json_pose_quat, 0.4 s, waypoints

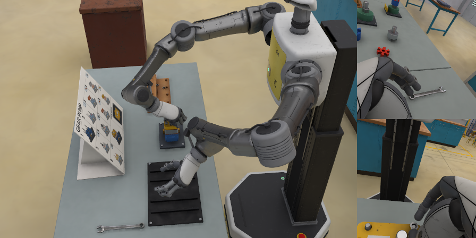R 530 41 118, -14 -31 -94, -93 36 2, 7, tips 17 34 123, 18 68 124, 7 47 80, -11 43 71. L 596 383 157, 76 -27 -59, -18 -96 21, 68, tips 12 -9 134, 26 -93 135, 7 -93 135, -11 -44 71. Base. Camera 555 1336 1279, -2 -75 -66, -100 6 -3
{"right": {"position": [0.530, 0.041, 0.118], "rotation": [0.150, 0.559, -0.811, 0.089], "gripper": 0.007, "thumb": [0.017, 0.034, 0.123], "index": [0.018, 0.068, 0.124], "middle": [0.007, 0.047, 0.080], "ring": [-0.011, 0.043, 0.071]}, "left": {"position": [0.596, 0.383, 0.157], "rotation": [0.135, 0.890, -0.038, 0.434], "gripper": 0.068, "thumb": [0.012, -0.009, 0.134], "index": [0.026, -0.093, 0.135], "middle": [0.007, -0.093, 0.135], "ring": [-0.011, -0.044, 0.071]}, "base": [0.000, 0.000, 0.000]}

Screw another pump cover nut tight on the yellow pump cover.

{"right": {"position": [0.528, 0.041, 0.119], "rotation": [0.106, 0.817, -0.550, 0.138], "thumb": [0.017, 0.034, 0.122], "index": [0.018, 0.067, 0.124], "middle": [0.007, 0.047, 0.081]}, "left": {"thumb": [0.011, -0.008, 0.134], "ring": [-0.011, -0.043, 0.071]}}
